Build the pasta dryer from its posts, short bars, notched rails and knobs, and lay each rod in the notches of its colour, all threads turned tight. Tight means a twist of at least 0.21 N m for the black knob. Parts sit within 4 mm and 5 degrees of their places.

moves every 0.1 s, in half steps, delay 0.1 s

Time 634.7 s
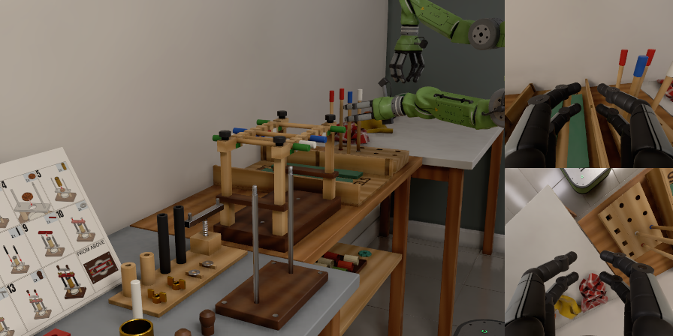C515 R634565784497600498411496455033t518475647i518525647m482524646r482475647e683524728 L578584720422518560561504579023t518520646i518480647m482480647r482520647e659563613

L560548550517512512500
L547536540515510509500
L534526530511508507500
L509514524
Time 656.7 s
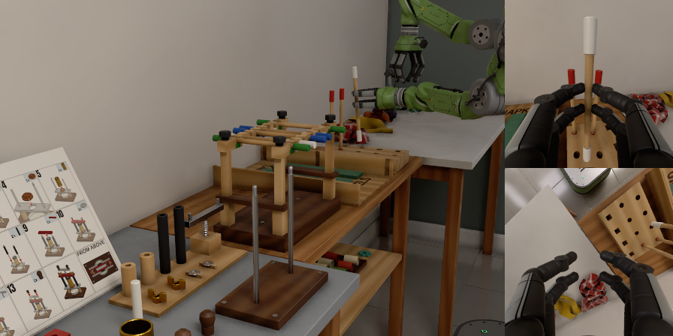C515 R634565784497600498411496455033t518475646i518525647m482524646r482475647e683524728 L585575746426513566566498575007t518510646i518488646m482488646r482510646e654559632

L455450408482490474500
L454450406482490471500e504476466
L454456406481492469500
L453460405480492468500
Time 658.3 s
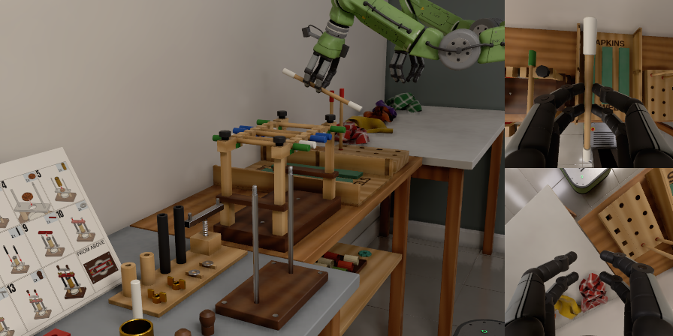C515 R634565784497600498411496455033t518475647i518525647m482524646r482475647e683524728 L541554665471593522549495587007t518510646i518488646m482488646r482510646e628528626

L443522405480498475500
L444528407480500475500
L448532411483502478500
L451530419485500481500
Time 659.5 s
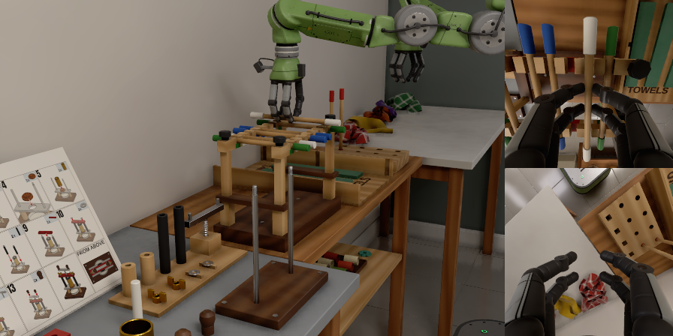C515 R634565784497600498411496455033t518475646i518525647m482524646r482475647e683524728 L521569632499600501549500587007t518510646i518488646m482488646r482510646e598513621

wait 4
L503498500
L504498502
Lt499489495i501519491m501519491r501484492
hold
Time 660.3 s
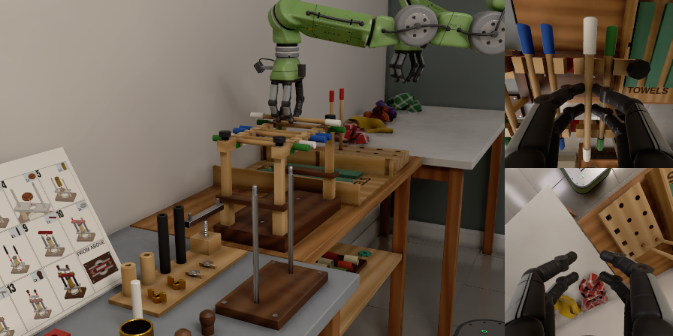C515 R634565784497600498411497455033t518475647i518525647m482524646r482475647e683524728 L521569632499600501549500587007t518510646i518488646m482488646r482510646e598513621

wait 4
L504504499
L506510498
L506514498
L503516498500498500500
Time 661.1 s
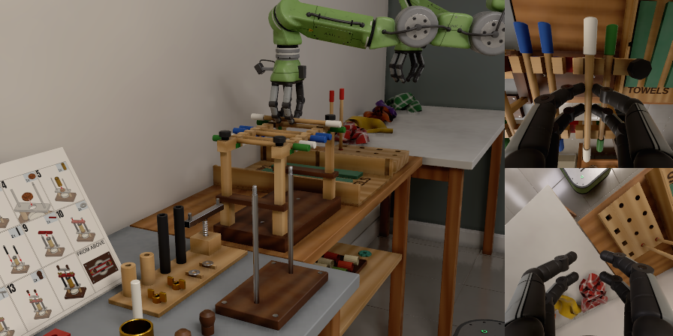C515 R634565784497600498411497455033t518475647i518525647m482524646r482475647e683524728 L522570632499600501549500587007t518511646i518488646m482488646r482510646e599514621

L503518500
L503516500
L503508500
hold
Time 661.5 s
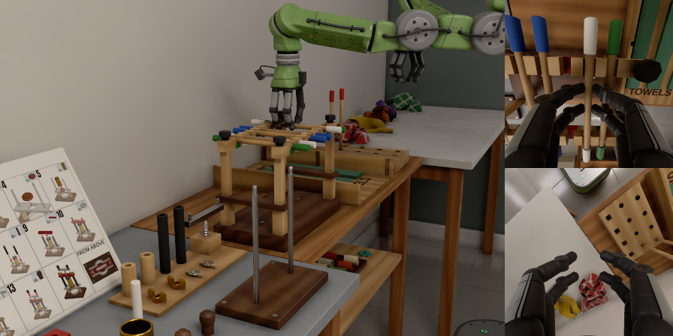C515 R634565784497600498411497455033t518475647i518525647m482524646r482475647e683524728 L522574632499600501548500588007t518511646i518488646m482488646r482510646e599516621

hold
Lt500492497i501514494m501514494r501488495
Lt500497499i500505498m500505498r500496499
Lt500501500i500499500m500499500r500501500
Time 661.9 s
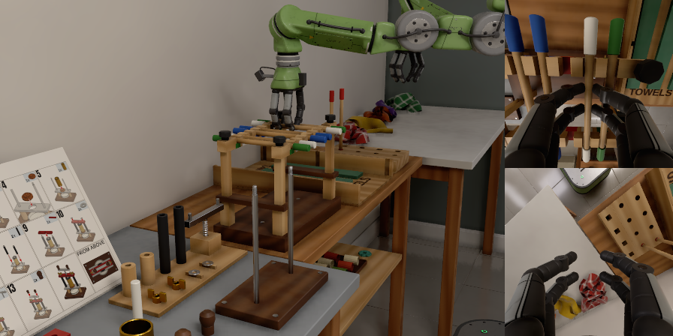C515 R634565784497600498411497455033t518475646i518525647m482524646r482475647e683524728 L522574632499600501548500588007t518511646i518488646m482488646r482511646e599516621

Lt500501500i500499500m500499500r500501500
Lt500502500i500498500m500499500r500502500
Lm500499500r500502500
hold
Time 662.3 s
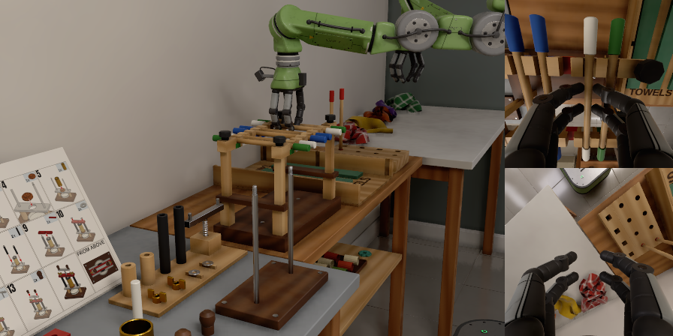C515 R634565784497600498411497455033t518475646i518525647m482524646r482475647e683524728 L522574632499600501548500588012t518513646i518485647m482485647r482512646e599516621

Lr500502500
Lt500502500i500499500m500499500r500504500
L502496499t500504500i500497500m500497500r500507501
L502494499r500509501
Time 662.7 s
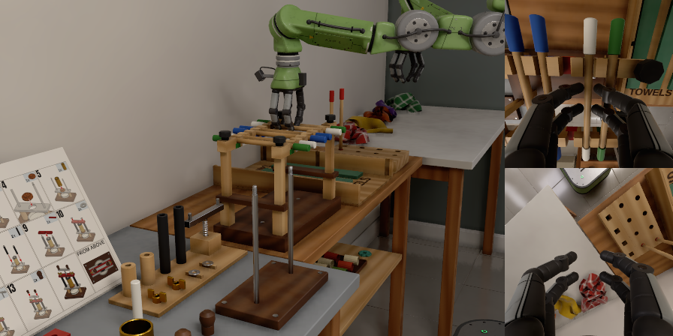C515 R634565784497600498411497455033t518475646i518525647m482524646r482475647e683524728 L522574632499600501548500588014t518515646i518485647m482484647r482513645e599516621

L503494500r500509501
L503494500t501501500r500508501
Li500499500
Lt500501500r500506502
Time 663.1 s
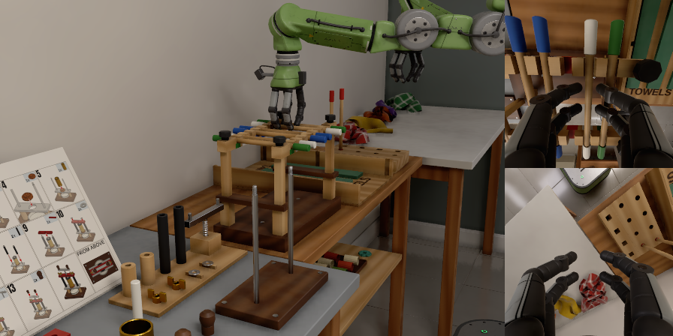C515 R634565783497600498411497455033t518475646i518525647m482524646r482475647e683524728 L521573632499600501548500588020t518518646i518482647m482482647r482518645e599515621

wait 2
L504480502r500505502
L505462503
L510458515505498503500r500502501
L519468531512494506500r500497499
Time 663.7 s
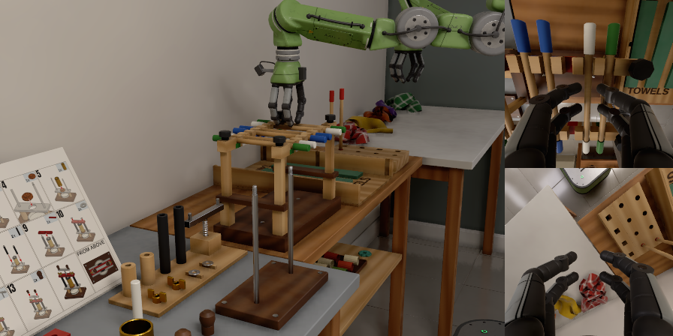C515 R634565784497600498411497455033t518475647i518525647m482524646r482475647e683524728 L522570632499600501548500588021t518518646i518482647m482482647r482523648e599513621

L529470549517490509500r500496499
L537464563522488511500r500496499
L544460575527486514500
L547460582528484516500m500499500r500499500
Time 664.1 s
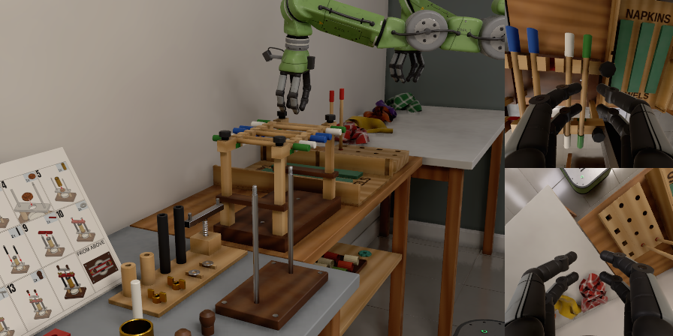C515 R634565784497600498411497455033t518475647i518525647m482524646r482475647e683524728 L527563642493599512543492590021t518518646i518481647m482482647r482520647e606517622

L550462583529486518500
L550462583529486520500
L552464581529488523500e571542505
L555466582527488524500
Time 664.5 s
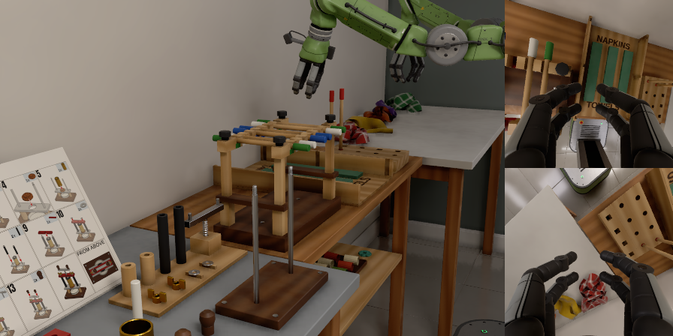C515 R634565784497600498411497455033t518475646i518525647m482524646r482475647e683524728 L536554660477592530535479591021t518519646i518481647m482481647r482519647e620526623

L557468582524488527500
L562468581522490528500t500501500i500499500
L566472580521492529500
L570476575520494532500
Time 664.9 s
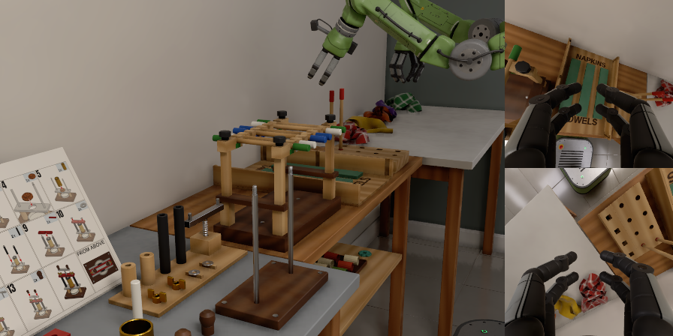C515 R634565784497600498411497455033t518475647i518525647m482524646r482475647e683524728 L548547678457579542532470590022t518519646i518481647m482481647r482519647e636535624

L577486569519496534500
L587494561519498534500
L591510553517500535500
L593524546515502534500
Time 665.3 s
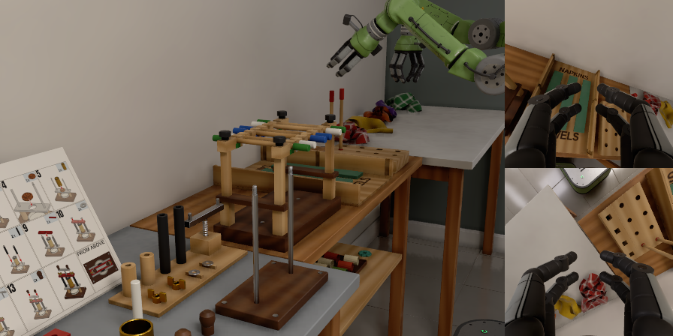C515 R634565784497600498411497455033t518475647i518525647m482524646r482475647e683524728 L563543694438561550537466587023t518519647i518481647m482481647r482519647e653544619

L586540547513504536500
L573552554511506537500r500501500
L557560565509510537500
L543562573509512537500
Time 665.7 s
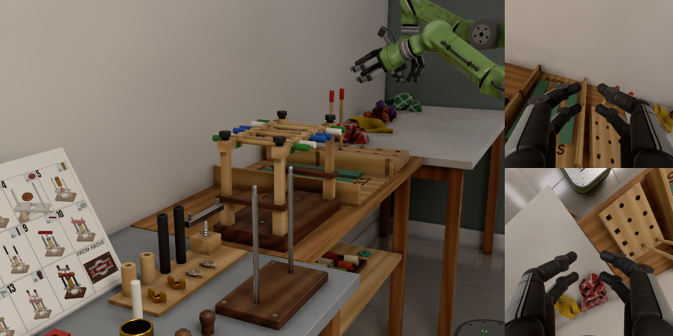C515 R634565784497600498411496455033t518475646i518525647m482524646r482475647e683524729 L581550705426538556547469583023t518519647i518481647m482481647r482519647e663551606

L528564577509516534500
L518568578508518532500
L503572572506520533500
L494574563506520531500m500499500
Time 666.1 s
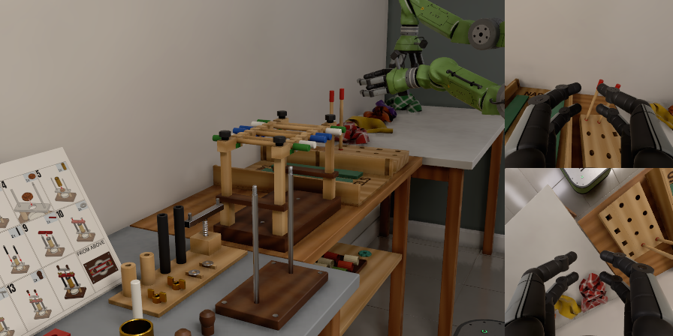C515 R634565784497600498411497455033t518475646i518525647m482524646r482475647e683524728 L587563721426516565562478575023t518519646i518481647m482481647r482520647e661558608

L486564544505518522500
L481552525502514516500
L478544515500512513500
L480542513502512512500
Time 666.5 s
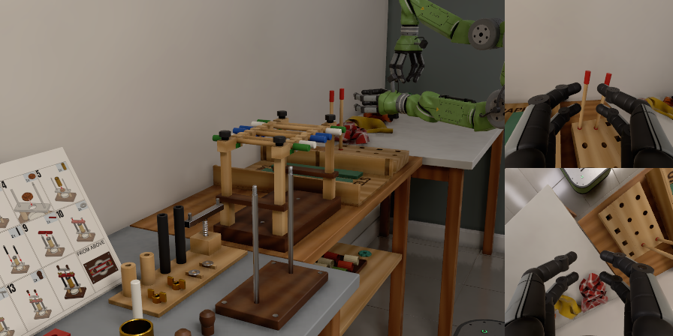C515 R634565784497600498411496455033t518475646i518525647m482524646r482475647e683524728 L586576732433501575574489566023t518519646i518481647m482480647r482520647e658564615

L477542513500512510500
L473548511495512507500
L472552510492512503500
L471550505492512503500
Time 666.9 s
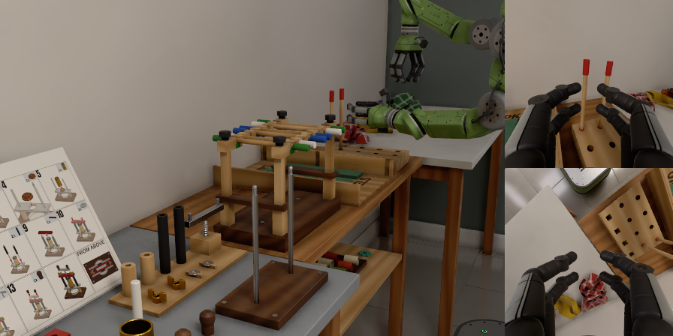C515 R634565784497600498411496455033t518475647i518525647m482524646r482475647e683524728 L581586736440497580580495560023t518519646i518481647m482480647r482520647e655565621

L471544505492514503500
L475534510494512502500
L481516518
L486502518
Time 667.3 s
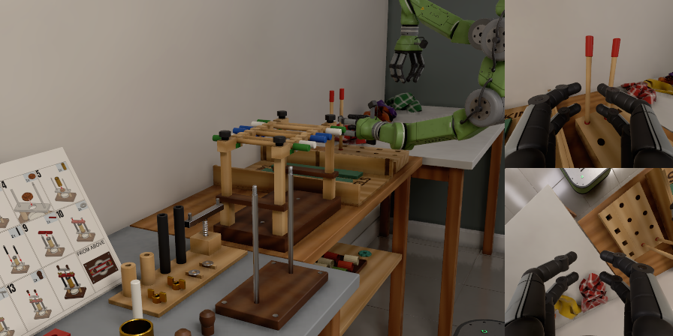C515 R634565784497600498411496455033t518475646i518525647m482524646r482475647e683524728 L575596738448500585585500552023t518519646i518481647m482480647r482520647e649564627

hold
L500498503
hold
hold
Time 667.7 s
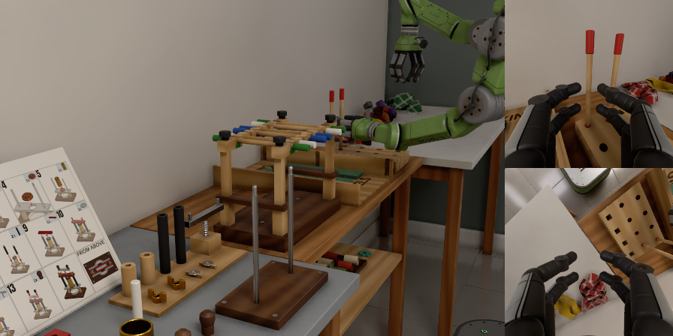C515 R634565784497600498411496455033t518475647i518525647m482524646r482475647e683524728 L573596741448500585585500552023t518519646i518481647m482480647r482520647e647563630

hold
hold
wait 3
L499498496
hold
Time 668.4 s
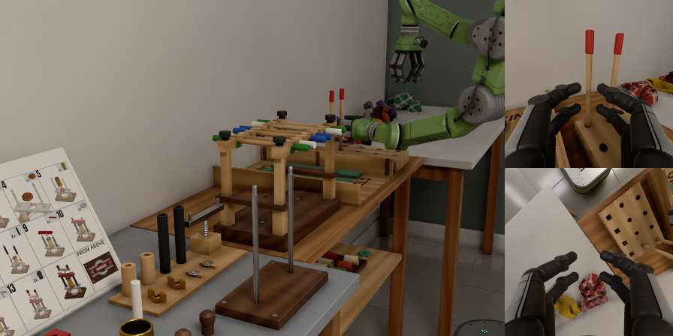C515 R634565784497600498411496455033t518475646i518525647m482524646r482475647e683524728 L573596741448500585585500552023t518519646i518481647m482480647r482520647e646563631

hold
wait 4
L493498513
L484498528
L477498539
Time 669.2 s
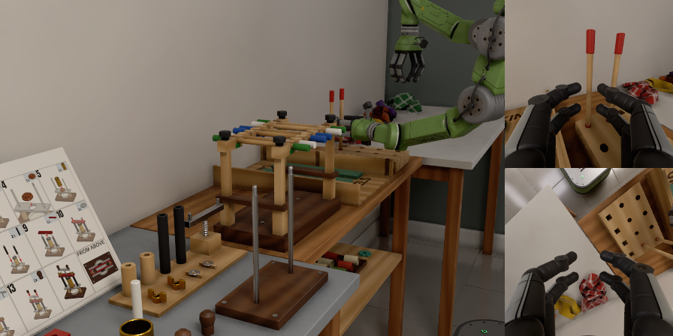C515 R634565784497600498411496455033t518475647i518525647m482524646r482475647e683524728 L572596741448500585585500552023t518519646i518481647m482480647r482520647e646562632

L477500541
L480498536
L484498525
L492498512
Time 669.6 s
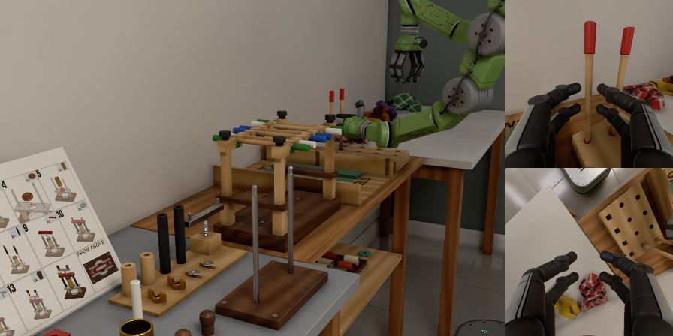C515 R634565784497600498411496455033t518475646i518525647m482524646r482475647e683524728 L567596750448500585585500552023t518519646i518481647m482480647r482520647e639558642

hold
hold
Lt500497500i500503500m500504500r500497500
Lt500495500i500505500m500506500r500494500
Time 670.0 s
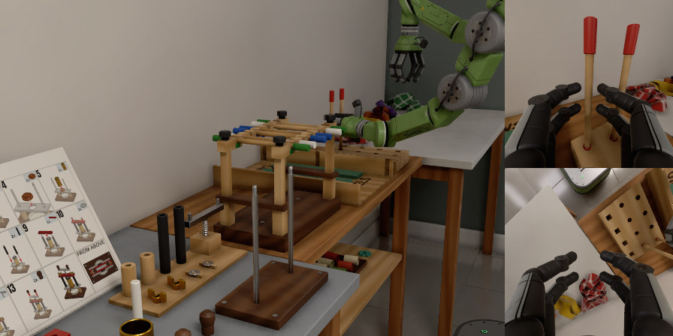C515 R634565784497600498411496455033t518475646i518525647m482524646r482475647e683524728 L566596752448500585585500552023t518519646i518481647m482480647r482520647e637556644

Li500505500
Lt500495500i500505500m500506500r500494500
Lt500495500i500505500m500506500r500494500
Lt500495500i500505500m500506500r500494500
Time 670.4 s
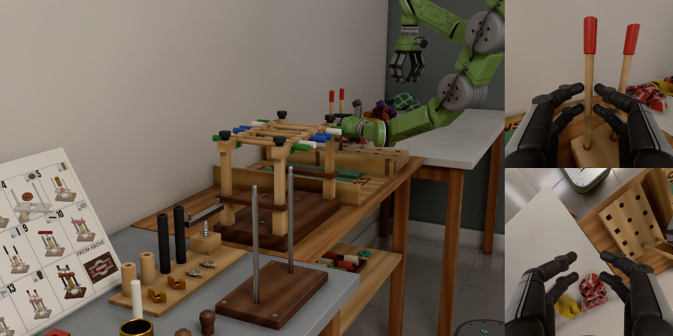C515 R634565784497600498411496455033t518475646i518525647m482524646r482475647e683524728 L566596752448500585585500552013t518514646i518486647m482486647r482514647e637556644

Lt500499500i500502499m500503499r500498499
Lt500495497i500509496m500510495r500491496
Lt500490495i500515493m500516492r500485492
Lt500487494i500518492m500519491r500480491
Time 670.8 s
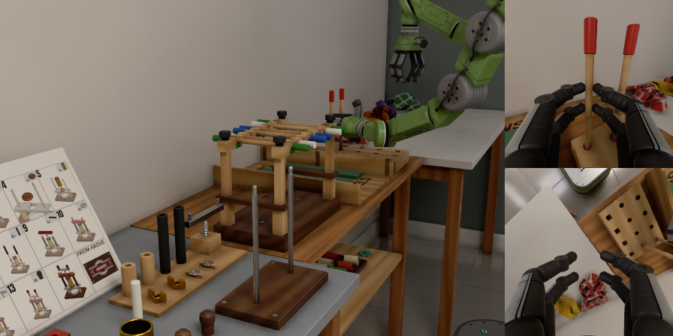C515 R634565784497600498411496455033t518475647i518525647m482524646r482475647e683524728 L566596752448500585585500552009t518512647i518488647m482488647r482512647e637556644

L500496497r500481491
L500488497
L502478496
L502468496
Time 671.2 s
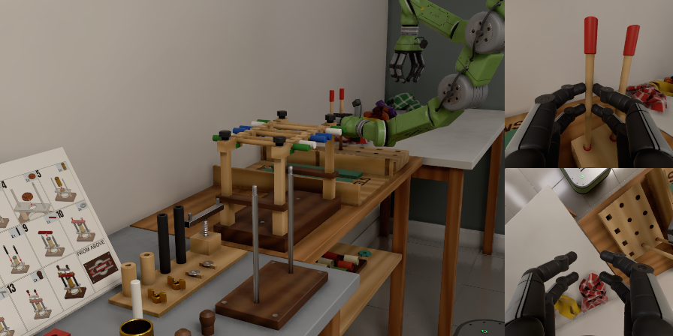C515 R634565784497600498411496455033t518475647i518525647m482524646r482475647e683524728 L566596752448500585585500552007t518511646i518489646m482489647r482511647e637557644

L502466496
L500462497
L500460497501500502500
L500462497
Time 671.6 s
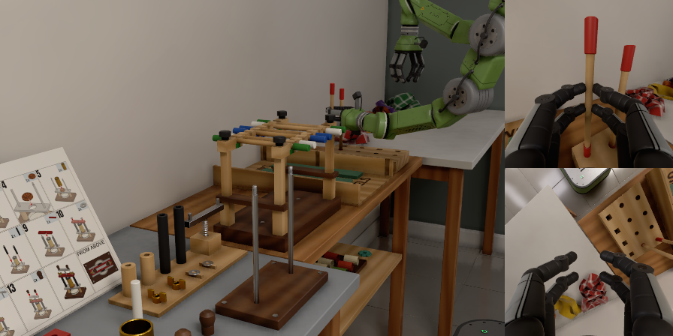C515 R634565784497600498411496455033t518475647i518525647m482524646r482475647e683524728 L566589752448500585585500552007t518511646i518489646m482489647r482511647e640559640

L502466499
L502476499
L500486497
L500492497
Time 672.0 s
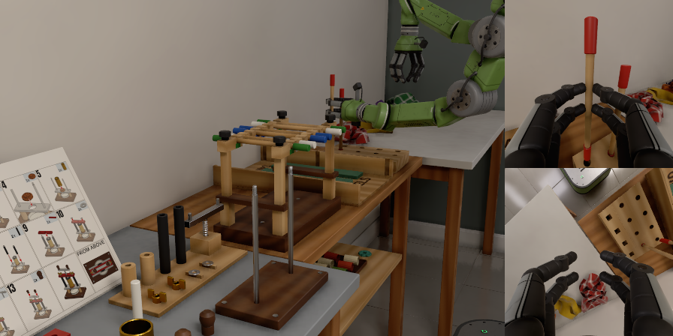C515 R634565784497600498411496455033t518475646i518525647m482524646r482475647e683524728 L566582752448500585585500552007t518511646i518489646m482489647r482511647e641560638

hold
hold
hold
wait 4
L509482495502496499500
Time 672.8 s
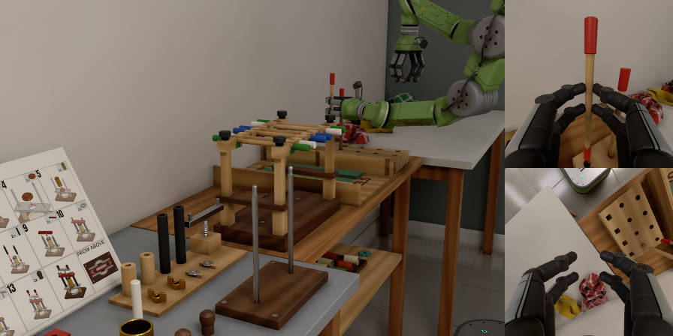C515 R634565784497600498411496455033t518475646i518525647m482524646r482475647e683524728 L566582752448500585585500552007t518511646i518489646m482489647r482511647e642560638

L518468494502492499500
L521466491500490497500
L521474491499492496500
L518478491499492496500
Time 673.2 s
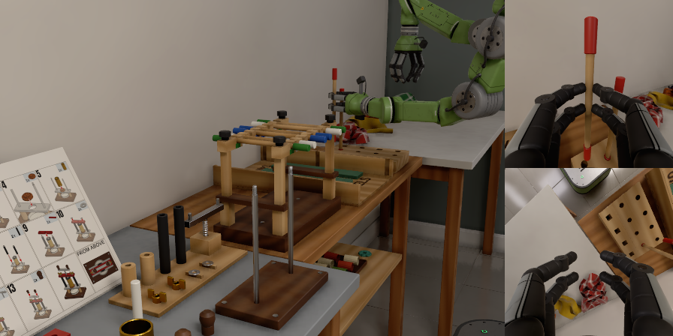C515 R634565784497600498411496455033t518475647i518525647m482524646r482475647e683524728 L568577751445500583583499555007t518511646i518489646m482489647r482511647e645561635

L518478491499490496500
L517482489496490495500
L514474489499492496500
L514468482499490496500
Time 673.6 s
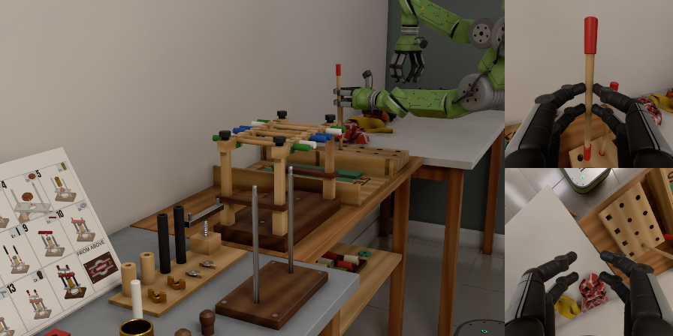C515 R634565784497600498411496455033t518475646i518525647m482524646r482475647e683524728 L572574749440504580580497560007t518511646i518489646m482489647r482511647e647554634

L511458463497484490500
L511448446496480485500
L498444430496476482500
L483448417495474478500
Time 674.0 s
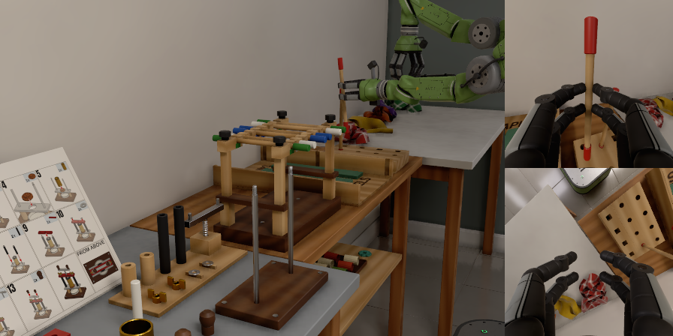C515 R634565784497600498411496455033t518475647i518525647m482524646r482475647e683524728 L574567742432510573573493568007t518511646i518489646m482489647r482511647e651542629

Re497512502 L465454411496472475500e514442463
L454460409494472474500e512476467
L444466409493474472500e507498474
L438468412495478471500e500502484
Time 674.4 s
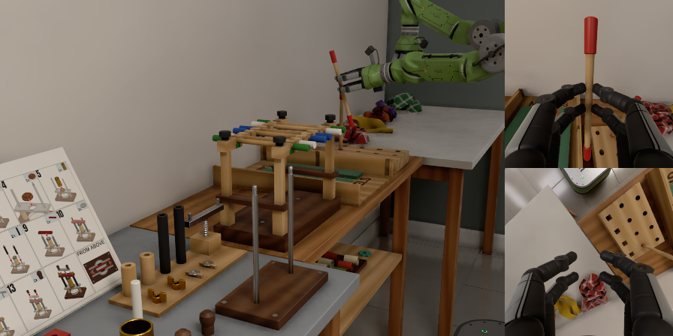C515 R634565784497600498411496455033t518475647i518525647m482524646r482475647e683525729 L568559724423526558556485581007t518511646i518489646m482489647r482511647e654530621

L433470415495480468500e492502496
L430472415494482467500e481498508
L429474416492484468500e468498518
Re500492500 L427480418492486468500e456500522
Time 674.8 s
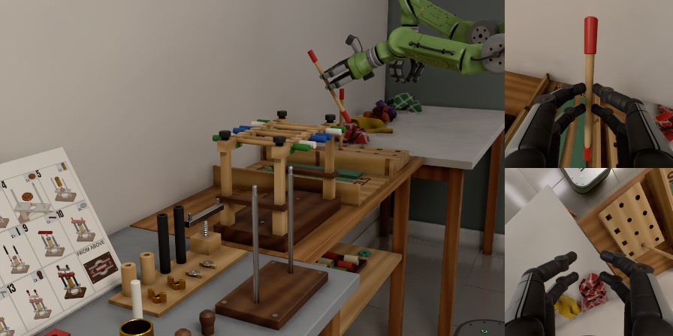C515 R634565784497600498411496455033t518475646i518525647m482524646r482475647e683526729 L554555705424547545540478589007t518511646i518489646m482489647r482511647e653530619

L426484416491490466500
L427486415490492465500
L432490411490496465500
L434490410488498466500
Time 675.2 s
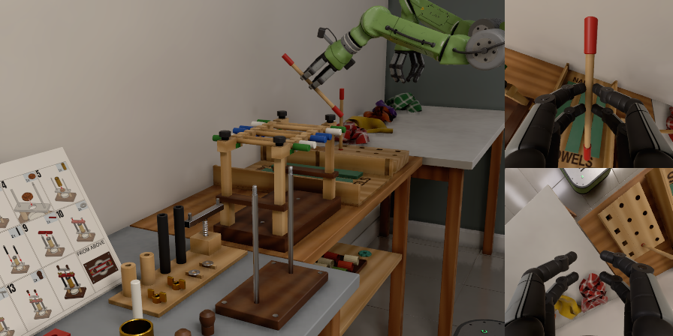C515 R634565784497600498411496455033t518475647i518525647m482524646r482475647e683525728 L539553688435567537527475593007t518511646i518489646m482489647r482511647e643527624

L437492407488500466500
L440496405485502466500
L446500403484504467500
L450498402484506467500
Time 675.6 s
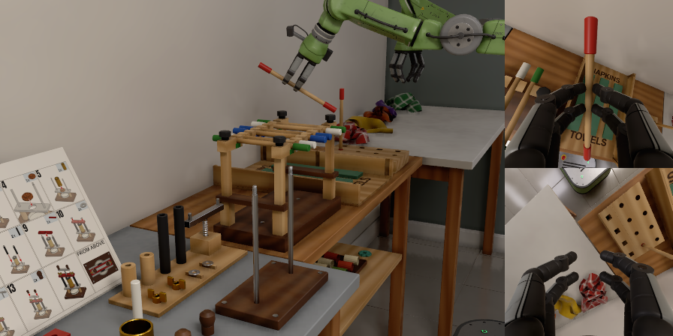C515 R634565784497600498411496455033t518475647i518525647m482524646r482475647e683525728 L526552669455584530521477595007t518511646i518489646m482489647r482511647e625518625

L456500400484508470500
L460502399482512471500
L464506396480514472500
L466506396479514473500
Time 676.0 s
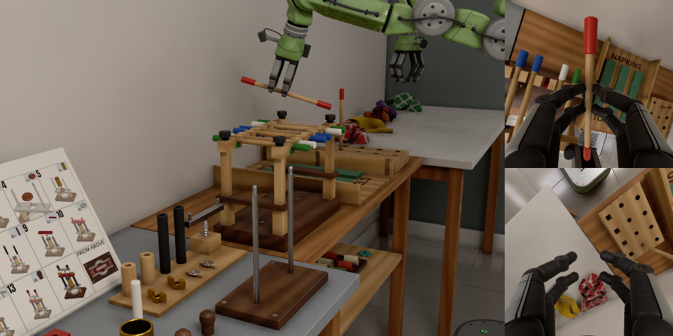C515 R634565784497600498411496455033t518475647i518525647m482524646r482475647e683525728 L516554648478595522523483596007t518511646i518489646m482489647r482511647e606506622

L469508397478516479500
L474510396479518483500
L478516398483520488500
L483522401486522496500
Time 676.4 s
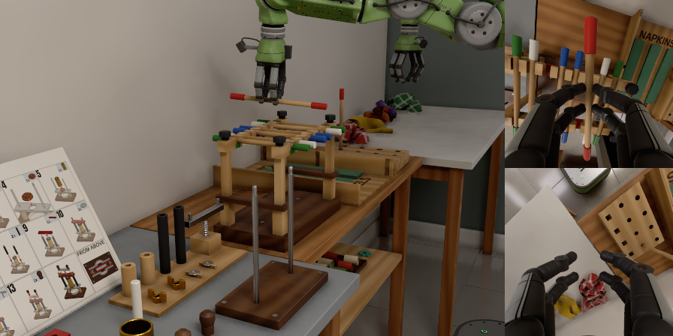C515 R634565784497600498411496455033t518475646i518525647m482524646r482475647e683525728 L510557625497600509532493594007t518511646i518489646m482489647r482511647e590496616

L487528413489522499500
L492534432493518501500
L496536460496512501500
L500538484496506501500
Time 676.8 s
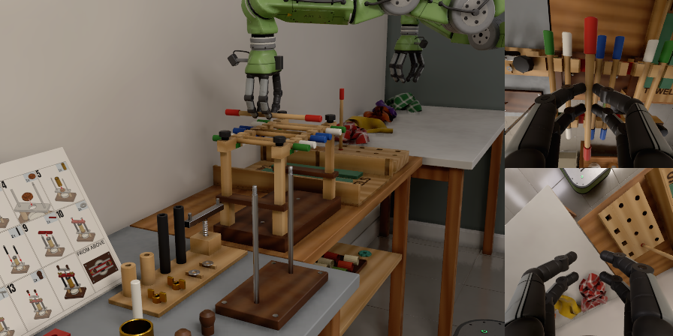C515 R634565783497600498411496455033t518475647i518525647m482524646r482475647e683525728 L506563607501600502546498589007t518511646i518489646m482489647r482511647e583495609

L502526499
hold
L504500502
hold
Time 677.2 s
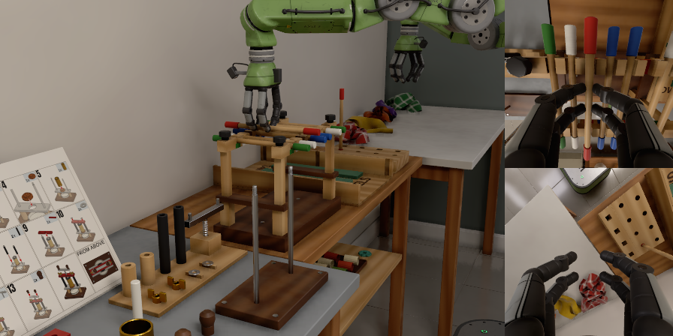C515 R634565784497600498411497455033t518475646i518525647m482524646r482475647e683525728 L506569604501600500549500587007t518511646i518489646m482489647r482511647e582497609

hold
hold
hold
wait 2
L506496501
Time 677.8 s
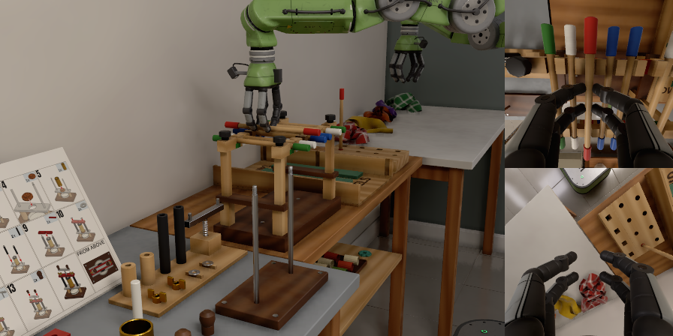C515 R634565783497600498411497455033t518475646i518525647m482524646r482475647e683525728 L506569604500600500548500587007t518511646i518489646m482489647r482511647e583498609

L507496502
hold
hold
hold
hold
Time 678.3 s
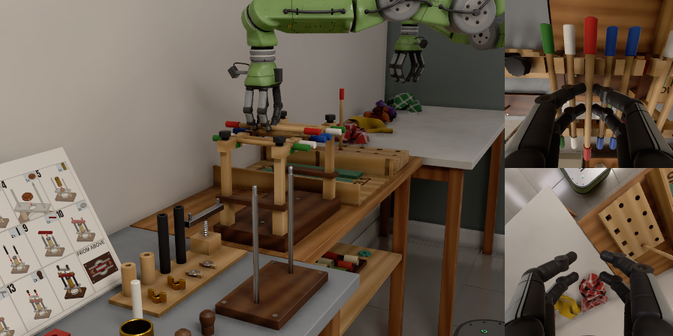C515 R634565783497600498411497455033t518475646i518525647m482524646r482475647e683525728 L506569605500600500548500587007t518511646i518489646m482489647r482511647e583498609

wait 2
L506504501501502502500
L507510499502502503500e507522499
L506516498
L504516499
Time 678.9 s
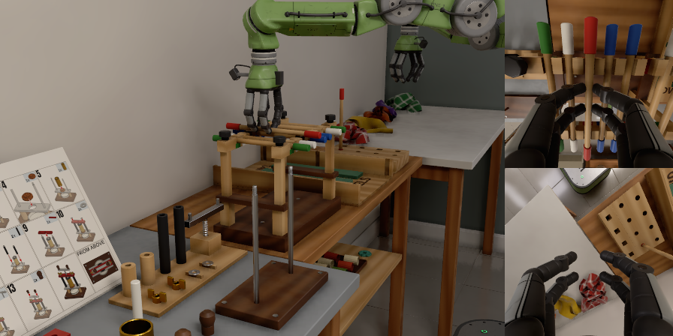C515 R634565783497600498411497455033t518475646i518525647m482524646r482475647e683525728 L506571605499600501549500587007t518511646i518489646m482489647r482511647e584500609

L503516500
L503514500
L503508500
L506502501500500503500
